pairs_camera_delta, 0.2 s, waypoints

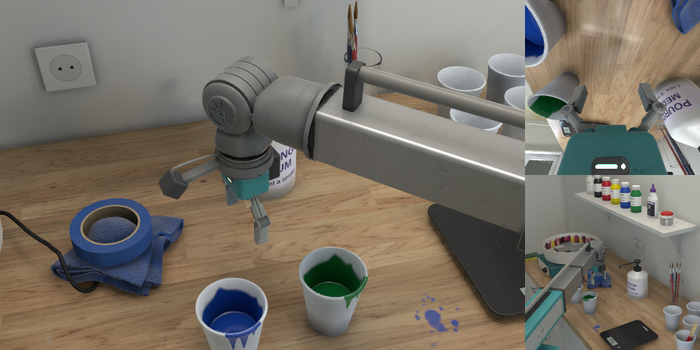R -21 60 803, 1 76 65, -48 -57 67, 70. Camera 1584, -1 -76 -65

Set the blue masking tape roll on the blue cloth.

done
